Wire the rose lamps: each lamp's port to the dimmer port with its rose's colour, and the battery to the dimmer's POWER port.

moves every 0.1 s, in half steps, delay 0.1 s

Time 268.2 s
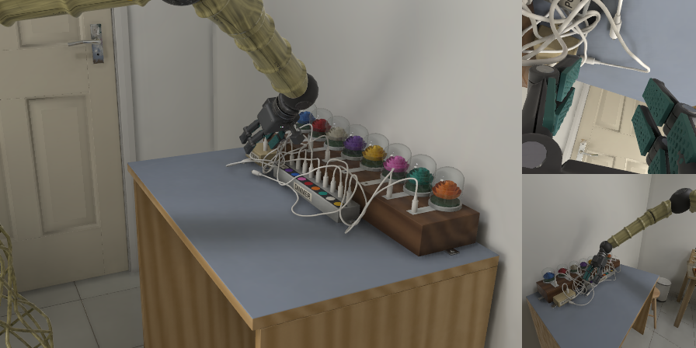C521 R501621634461570559417500445064e468512519

R498500501
hold
R498502501
hold
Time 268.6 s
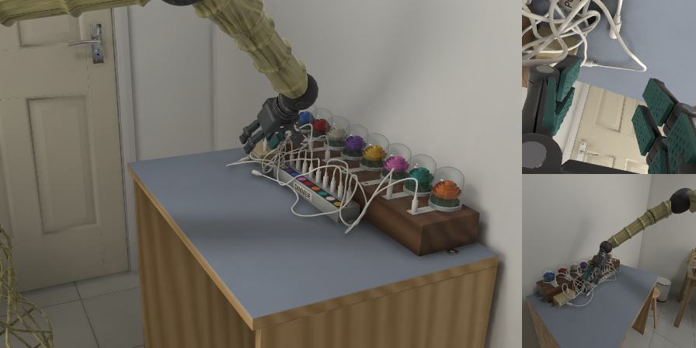C521 R501621634461570559417500445064e468512519

R498500501
hold
hold
hold
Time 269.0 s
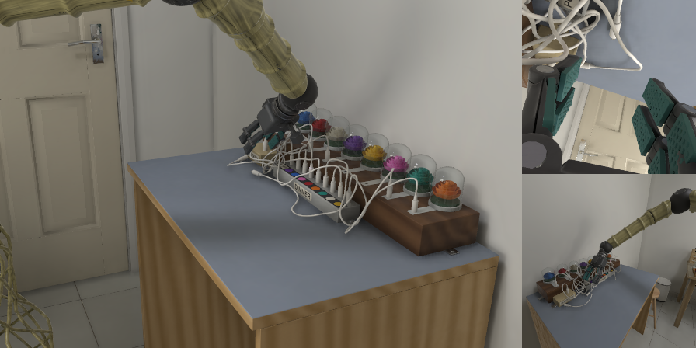C521 R501621634461570559417500445064e468512519

hold
hold
hold
hold
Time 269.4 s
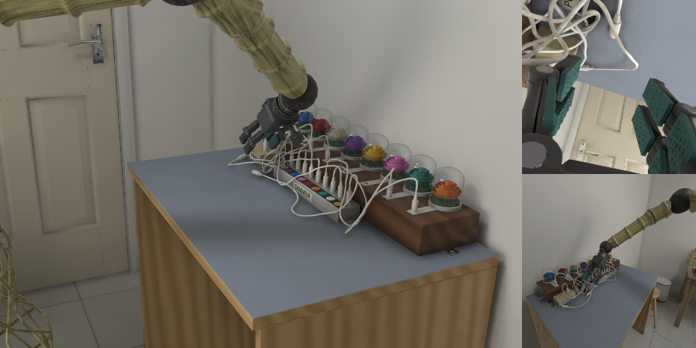C521 R501621634461570559417500445064e468512519

hold
hold
hold
hold
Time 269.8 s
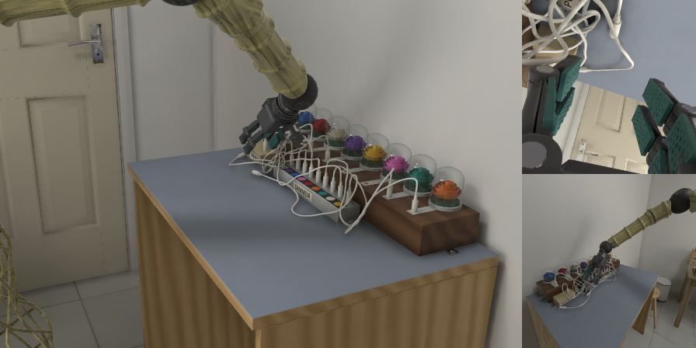C521 R501621634461570559417500445064e468512519

hold
hold
hold
hold
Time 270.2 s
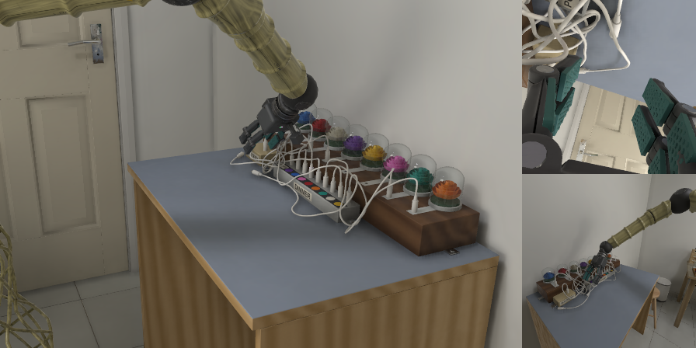C521 R501621634461570559417500445064e468512519

hold
hold
hold
hold
